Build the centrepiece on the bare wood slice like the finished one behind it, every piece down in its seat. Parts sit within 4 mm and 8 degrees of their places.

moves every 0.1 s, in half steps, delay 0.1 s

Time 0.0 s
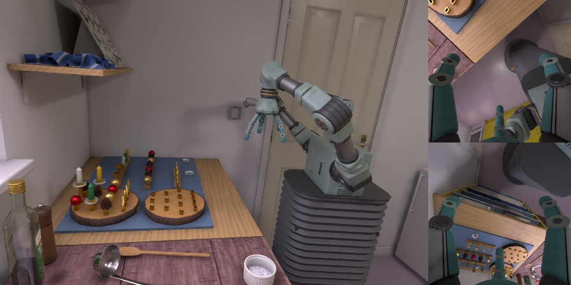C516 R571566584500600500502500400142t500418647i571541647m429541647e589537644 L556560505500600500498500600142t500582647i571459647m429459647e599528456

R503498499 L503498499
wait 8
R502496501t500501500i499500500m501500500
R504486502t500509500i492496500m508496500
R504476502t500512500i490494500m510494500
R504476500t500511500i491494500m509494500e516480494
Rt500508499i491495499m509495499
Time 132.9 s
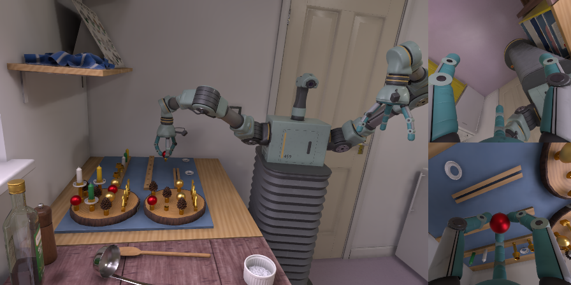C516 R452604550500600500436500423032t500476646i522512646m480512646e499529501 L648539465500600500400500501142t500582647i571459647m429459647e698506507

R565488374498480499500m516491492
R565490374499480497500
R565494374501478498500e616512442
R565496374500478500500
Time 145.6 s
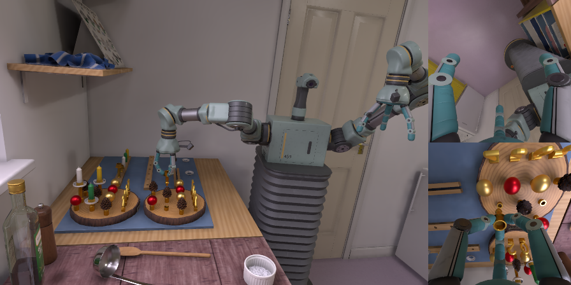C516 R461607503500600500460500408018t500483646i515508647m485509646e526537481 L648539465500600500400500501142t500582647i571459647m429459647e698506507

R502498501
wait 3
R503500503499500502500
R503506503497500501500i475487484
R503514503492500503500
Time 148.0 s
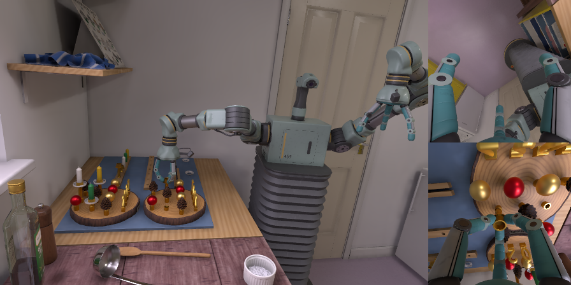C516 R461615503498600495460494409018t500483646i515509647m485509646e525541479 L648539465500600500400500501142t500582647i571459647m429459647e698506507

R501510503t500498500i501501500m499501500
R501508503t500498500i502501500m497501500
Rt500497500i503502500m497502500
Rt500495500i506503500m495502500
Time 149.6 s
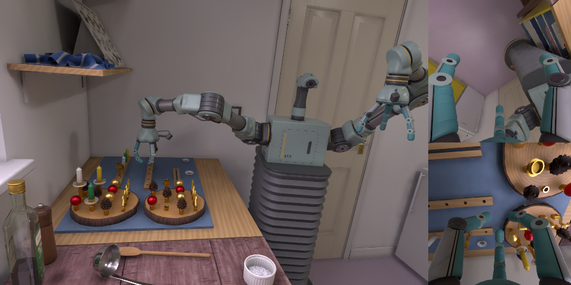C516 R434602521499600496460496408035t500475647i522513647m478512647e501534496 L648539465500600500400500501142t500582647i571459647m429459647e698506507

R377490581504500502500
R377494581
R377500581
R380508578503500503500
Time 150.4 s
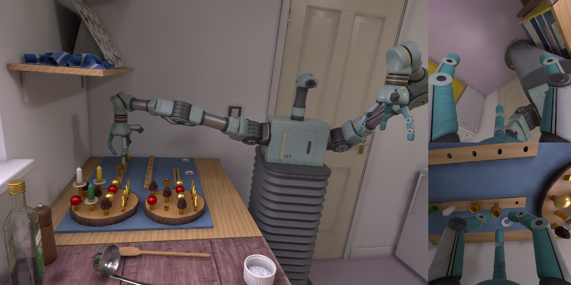C516 R398605545498600500460499408035t500475647i522513647m478512647e470547533 L648539465500600500400500501142t500582647i571459647m429459647e699507507

R490528507
R498520504
hold
R503506503
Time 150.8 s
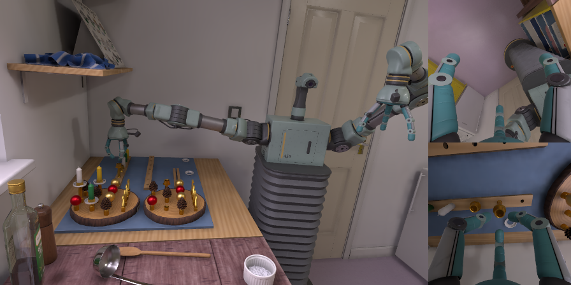C516 R396610546499600500460499408035t500475647i522513647m478512647e466553539 L648539465500600500400500501142t500582647i571459647m429459647e699507507

hold
hold
hold
hold
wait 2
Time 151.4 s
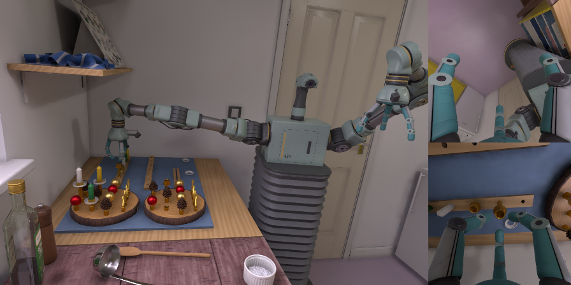C516 R395611546499600500460499408035t500475647i522513647m478512647e466554539 L648539465500600500400500501142t500582647i571459647m429459647e699507507

R504496502
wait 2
R505504502
R505514502
R505530502501500503500
R504540502e502510486
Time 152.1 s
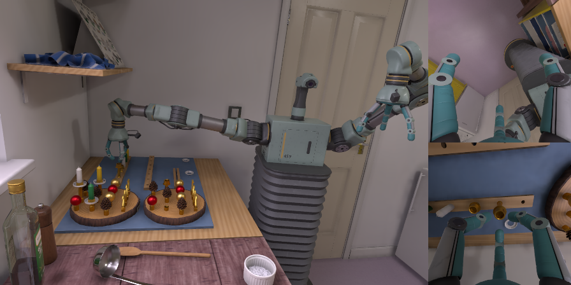C516 R396612546499600500460499408035t500475647i522513647m478512647e466554538 L648539465500600500400500501142t500582647i571459647m429459647e699507507

R504540502e499512488
R504532502
R503520503
hold
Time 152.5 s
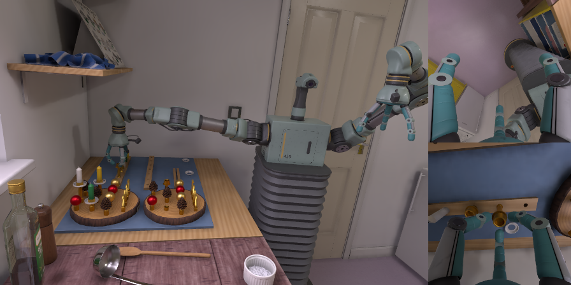C516 R396618546498600500460499408035t500475647i522513647m478512647e467555536 L648539465500600500400500501142t500582647i571459647m429459647e698507507

hold
hold
hold
Rt500506500i495497500m505497500
hold
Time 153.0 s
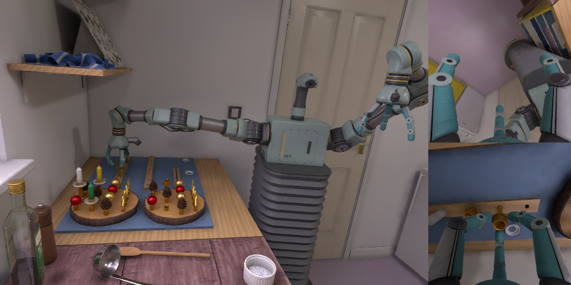C516 R396620546498600500460499408034t500475647i522513647m478512647e467556536 L648539465500600500400500501142t500582647i571459647m429459647e699507507

Rt500506500i494497500
Rt500506500i494497500m505497500
Rt500501500i499499500m505497500
Rt500502499i497498499m501499500
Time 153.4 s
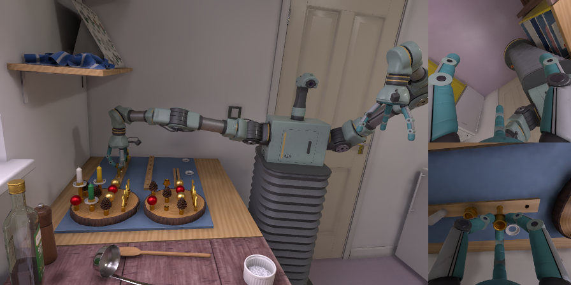C516 R396619546498600500460499408022t500482648i517510648m484509647e467556536 L648539465500600500400500501142t500582647i571459647m429459647e699507507

Rt500508496i490494494m508495495
Rt500509496i489494494m509495495
R504492502t500510496i489494495m510495495
R504482502t500510496i489493495m511494494
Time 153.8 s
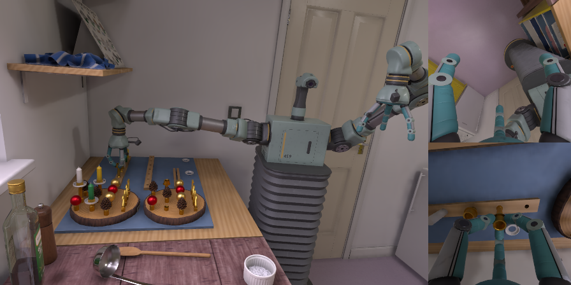C516 R396620546498600500460499408019t500482647i515509646m485508647e467556536 L648539465500600500400500501142t500582647i571459647m429459647e699507507

R504468502t500511495i487493494m512493493
R504454502t500511495i486492493m513492493
R513440490t500512495i485491492m514491492
R530430472t500513494i484491491m515491491
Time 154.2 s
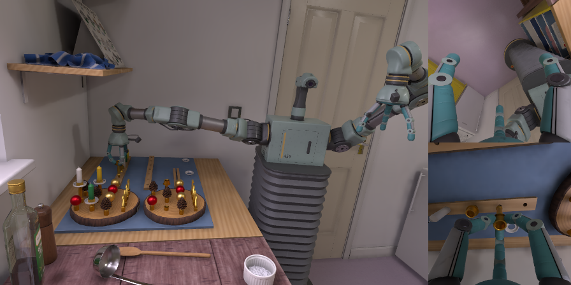C516 R396615546498600500460499408019t500483647i515509647m485509646e467554536 L648539465500600500400500501142t500582647i571459647m429459647e699507507

R551426448i483491491m516490491
R570428431t500514493i481490490m517489490
R583436417499500497500t500515493i480489489m518488489
R590444411t500516492i479489488m519488488
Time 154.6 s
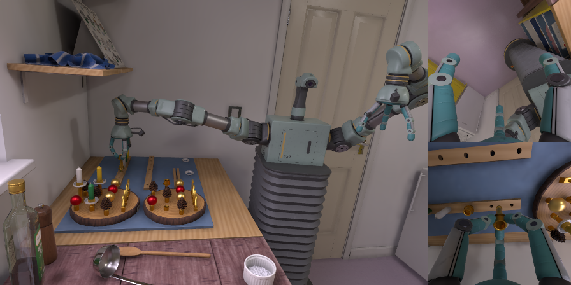C516 R403605538497600500460499408018t500484646i515509647m485509646e472546526 L648539465500600500400500501142t500582647i571459647m429459647e699507507

R593452408i479488487m520487487
R594456406t500517491i478488486m521487486e587458407
R597462405i477487485m522486485
R598464403t500519490i476487484m523486484
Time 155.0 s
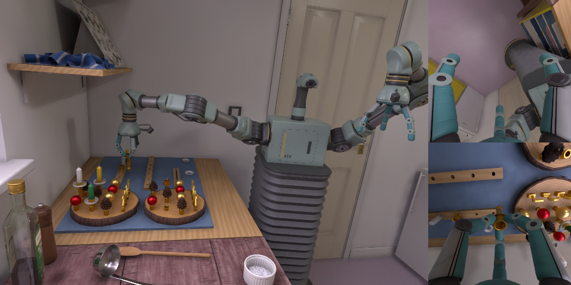C516 R417597522498600500460499408018t500484646i515509647m485509646e485538510 L648539465500600500400500501142t500582647i571459647m429459647e699507507

R598470403501498498500i475487484m524485484
R597474401
R597480401
R597484401499500497500
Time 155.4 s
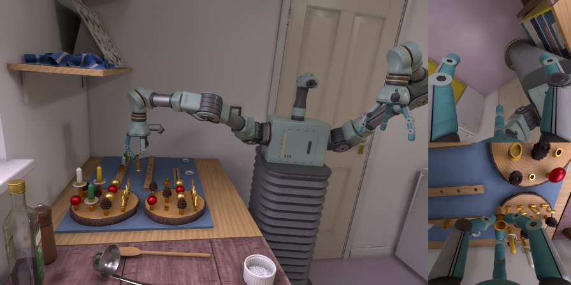C516 R432593506499600500460499408018t500484646i515509647m485509647e500534497 L648539465500600500400500501142t500582647i571459647m429459647e699506507

R594494406e591504444
R589504413
R573520430
R552534451
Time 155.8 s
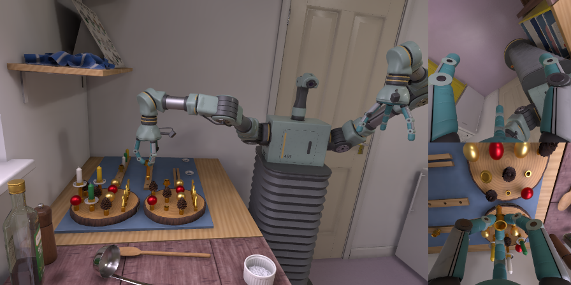C516 R446593491499600500460499408018t500484646i515509647m485509647e514534487 L648539465500600500400500501142t500582647i571459647m429459647e698506507

R529544474
R514542489
R505534498
R504522502
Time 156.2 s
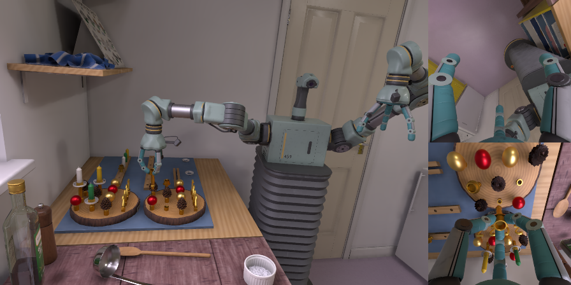C516 R450600485500600500460500408018t500484646i515509647m485509647e520539482 L648539465500600500400500501142t500582647i571459647m429459647e698506507

R504512502
R504506502i474488484m524484483
hold
R501500503
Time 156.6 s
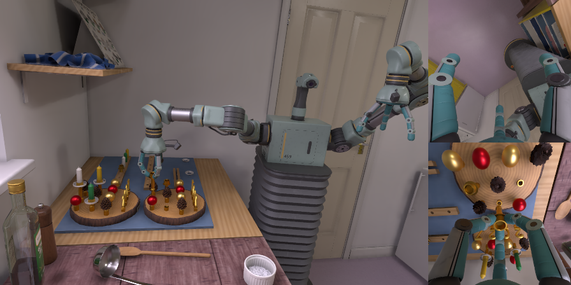C516 R451603485500600499460499408018t500484646i515509647m485509647e520542481 L648539465500600500400500501142t500582647i571459647m429459647e698506507

hold
hold
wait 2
R503502503
R503508503497500501500
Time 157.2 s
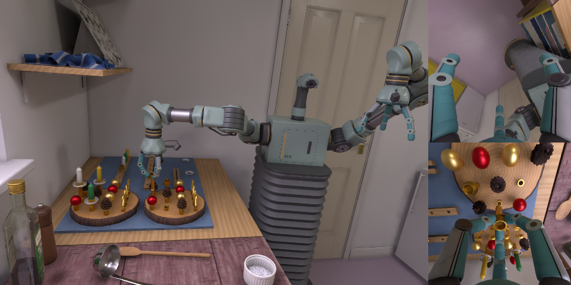C516 R450603485500600499460499408018t500484646i514510647m484509647e520542481 L648539465500600500400500501142t500582647i571459647m429459647e698506507

R503516503494500504500
R502520505491500505500
R502524505491500505500
R504526506
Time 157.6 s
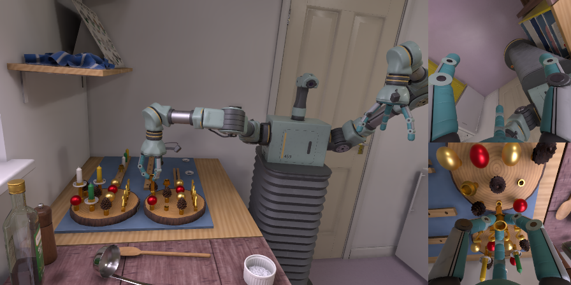C516 R450605485499600497461497408018t500484646i514510647m484509647e521544480 L648539465500600500400500501142t500582647i571459647m429459647e698506507

R503524503
R503518503t500518491m525485482
hold
R503504503
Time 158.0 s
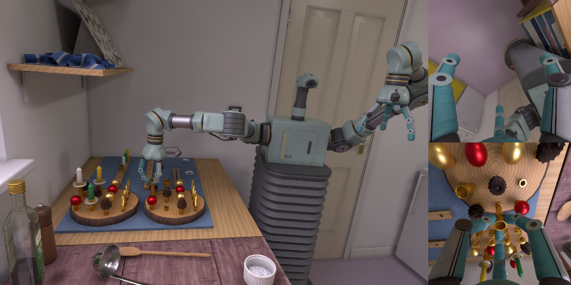C516 R450610486497600495461494408018t500484646i514510647m484509647e521546479 L648539465500600500400500501142t500582647i571459647m429459647e698506507

hold
R501498503
Re502496501
hold
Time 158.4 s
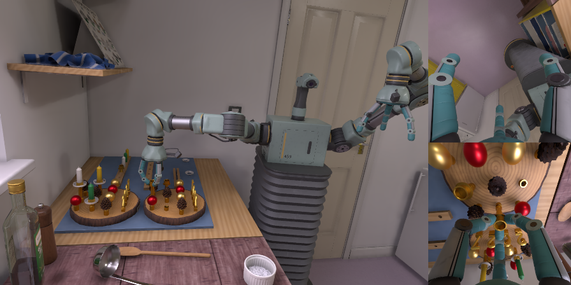C516 R451611486497600495460494408018t500484646i514510647m484509647e521547479 L648539465500600500400500501142t500582647i571459647m429459647e698506507

hold
Rm526485482
Rt500514494i480490489m520489488
R501500503t500505498i493497497m507496497
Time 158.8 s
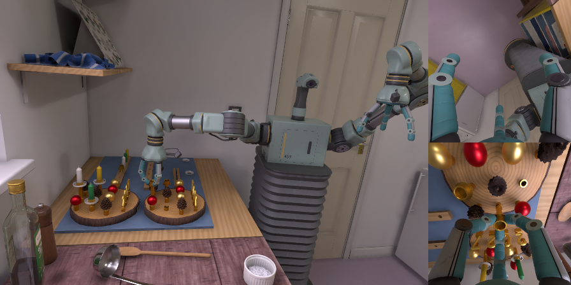C516 R450611486497600495460494408018t500484646i515510647m484509647e521546479 L648539465500600500400500501142t500582647i571459647m429459647e698506507

R501506503t500499500i501500500m499500500
R501508503t500498500i502501500m498501500
R504508502t500497500i503501500m497501500
Rt500496499i503502499m496502499
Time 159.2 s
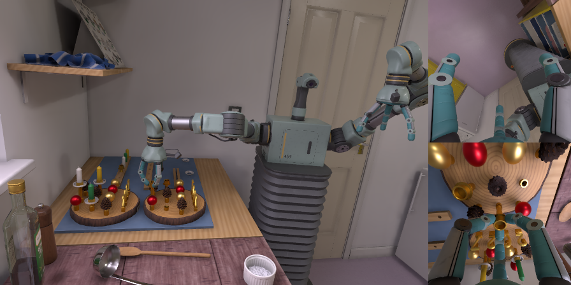C516 R450612486497600495460494408022t500482647i516511647m483510647e521547479 L648539465500600500400500501142t500582647i571459647m429459647e698506507

R504498502t500494500i505502500m495502500
R501486503t500495500i504502500m497502500
R500474504i503501500
R496458509499498502500
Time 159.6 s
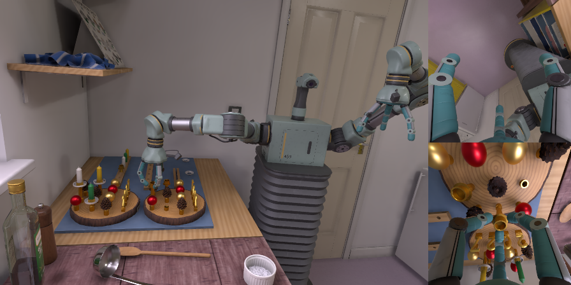C516 R450612486497600495460494408032t500476646i521513647m479512647e521547479 L648539465500600500400500501142t500582647i571459647m429459647e698506507

R489448519499494502500
R470448543501484503500
R449456569502476501500
R431468592504466502500
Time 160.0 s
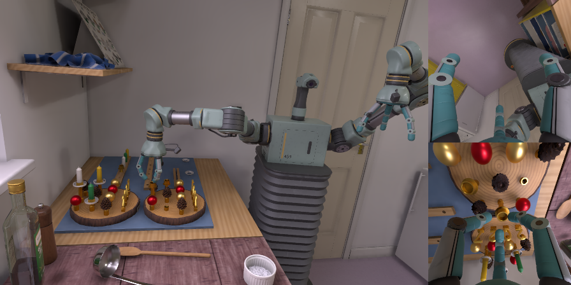C516 R449606488497600495463494407034t500475646i522513647m478512647e520542481 L648539465500600500400500501142t500582647i571459647m429459647e698506507

R420480607504462502500
R415488613503460503500e409466571
R416494616503458503500e407472577
R416498616503458503500e409478582
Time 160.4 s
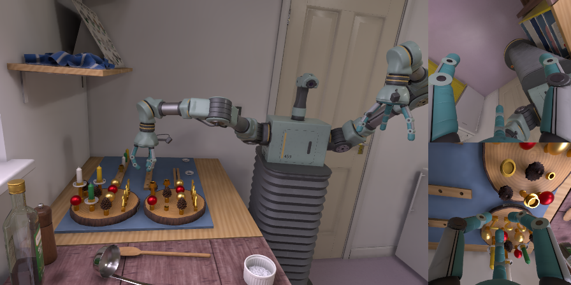C516 R437602503497600496482495402034t500475646i522513647m478512647e507536491 L648539465500600500400500501142t500582647i571459647m429459647e698506507

R416502616503458503500e409488586
R413506617505458504500e409496591
R413510617505458504500
R414514615505458504500
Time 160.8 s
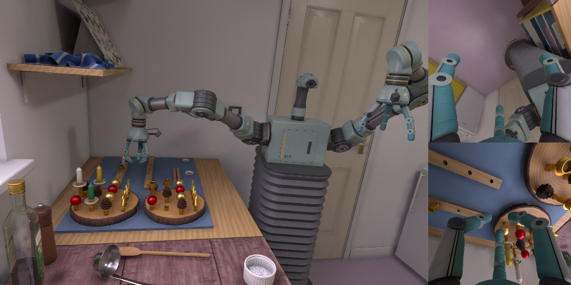C516 R424602522497600497505497400034t500475646i522513647m478512647e492532505 L648539465500600500400500501142t500582647i571459647m429459647e698507507

R416516616503460503500
R417520614504460502500
R417522614504460502500
R417528614505458502500
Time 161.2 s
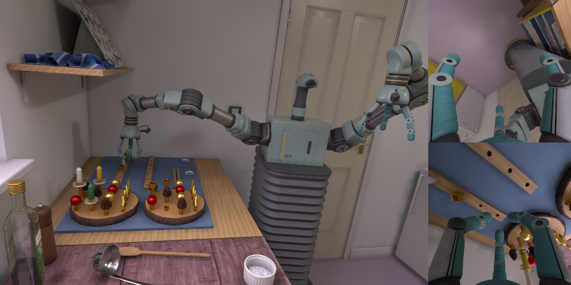C516 R410605540496600498527499404034t500475646i522513647m478512647e479535522 L648539465500600500400500501142t500582647i571459647m429459647e699507507

R418534610505460504500
R431542596503466503500
R446548577501474503500
R467546549501482503500
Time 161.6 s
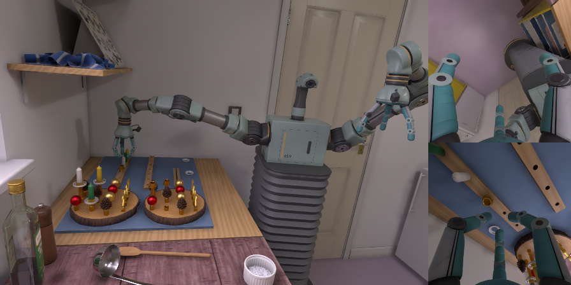C516 R397610557496600499547501412034t500475646i522513647m478512647e468545541 L648539465500600500400500501142t500582647i571459647m429459647e699507507

R484540526
R496528509
R501518503
R503510503
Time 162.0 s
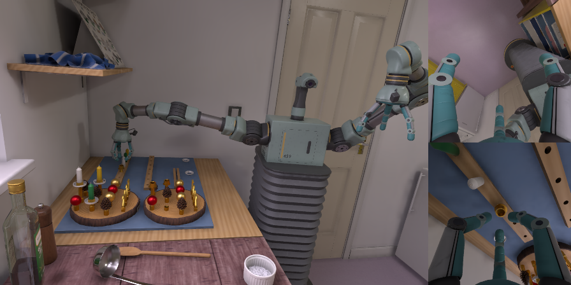C516 R393618563495600499554502416034t500475646i522513647m478512647e465553549 L648539465500600500400500501142t500582647i571459647m429459647e699507507

R501506503
hold
R502498501500500500500
R504496502
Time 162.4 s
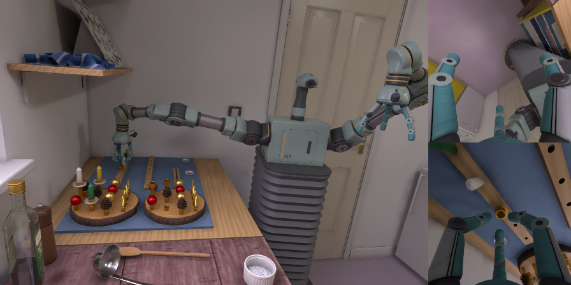C516 R393620563495600499554502416034t500475646i522513647m478512647e464554549 L648539465500600500400500501142t500582647i571459647m429459647e699507507

hold
hold
hold
R504506502
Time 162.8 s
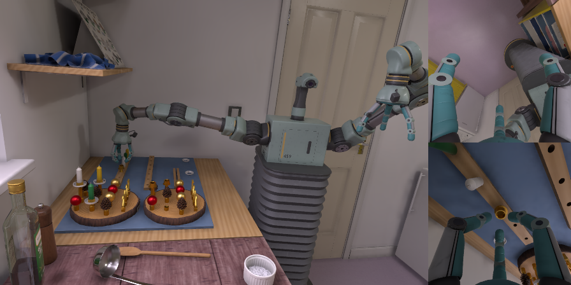C516 R393619563495600500554502416034t500475646i522513647m478512647e464553549 L648539465500600500400500501142t500582647i571459647m429459647e699507507

R504516502
R504532502
R504542502
R504540502
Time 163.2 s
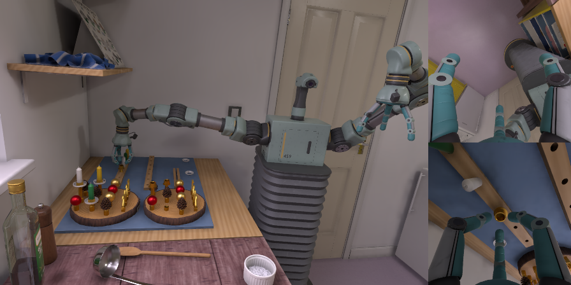C516 R393623563495600500554502416034t500475646i522513647m478512647e464554549 L648539465500600500400500501142t500582647i571459647m429459647e699507507

R504532502502500501500
R504518502
R504508502
R503500503500500500500
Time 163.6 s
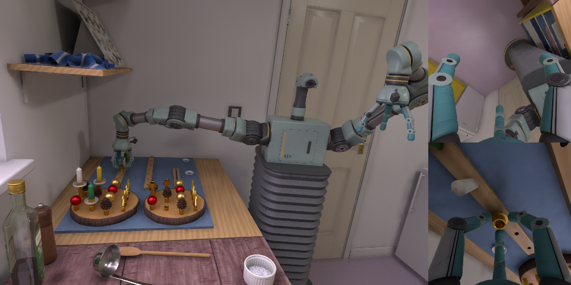C516 R393628563495600500554503416034t500475646i522513647m478512647e464557548 L648539465500600500400500501142t500582647i571459647m429459647e699507507

hold
hold
hold
Rt500504500i496497500m504498500
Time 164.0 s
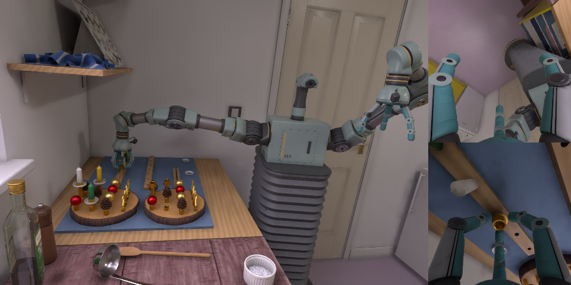C516 R393628563495600500554503416034t500475646i522513647m478512647e464557549 L648539465500600500400500501142t500582647i571459647m429459647e699507507

Rt500505500m505497500
Rt500505500i495497500m505497500
Rt500505500i495497500m505497500
Rt500505500i495497500m505497500
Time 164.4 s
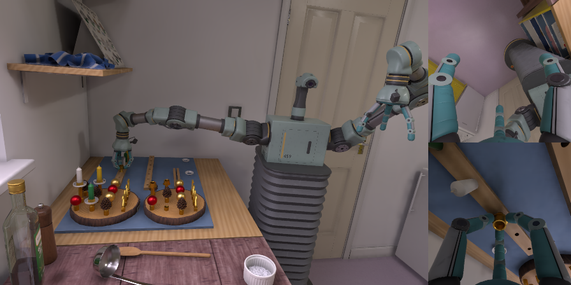C516 R393628563495600500554503416024t500481646i518510647m483510647e464557549 L648539465500600500400500501142t500582647i571459647m429459647e699507507

Rt500501500i498499499m502499499
R502498501t500507496i490494494m511494494
Rt500514492i481489488m519489488
R502496501t500519490i477487485m524486484
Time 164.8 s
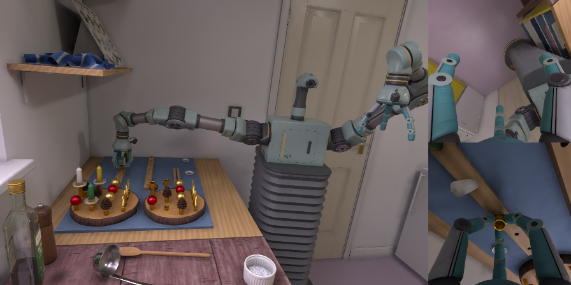C516 R393628563495600500554503416019t500482646i516509646m485509647e464557549 L648539465500600500400500501142t500582647i571459647m429459647e699507507

R501488503
R501476503t500517491
R502458501i476487485
R506442496m523485484
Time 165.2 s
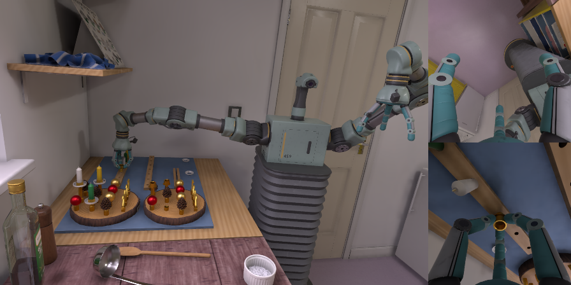C516 R393627563495600500554503416018t500484646i516509646m485509647e464557549 L648539465500600500400500501142t500582647i571459647m429459647e699507507

R520424480
R537412462e528422447
R556410437500500500500
R572416422
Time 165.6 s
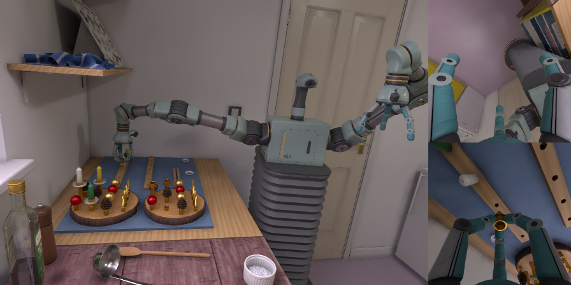C516 R396616559495600500554503416018t500484645i515509646m485509647e466550544 L648539465500600500400500501142t500582647i571459647m429459647e699507507

R584428410499500497500
R588440406
R590450400500500496500
R590456400
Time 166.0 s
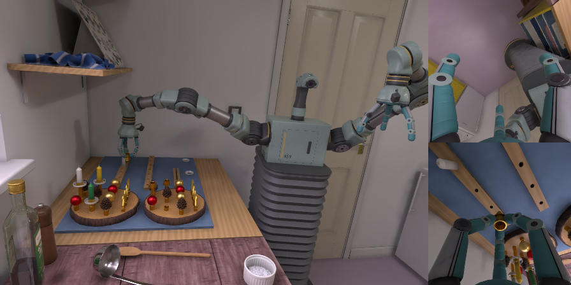C516 R408605545495600500554502416018t500484645i515509646m485509647e476535529 L648539465500600500400500501142t500582647i571459647m429459647e699507507

R592462396
R592466396
R595470395499500497500e589468419
R595474395
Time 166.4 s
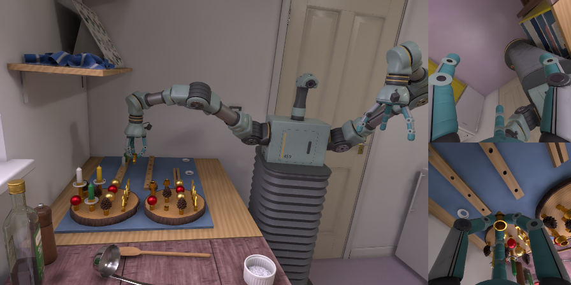C516 R421600528496600500554502416018t500484645i515509646m485509647e489527514 L648539465500600500400500501142t500582647i571459647m429459647e698507507

R595476395t500516492i476488485
R595480395499500497500
R593484395500500496500
R595488395
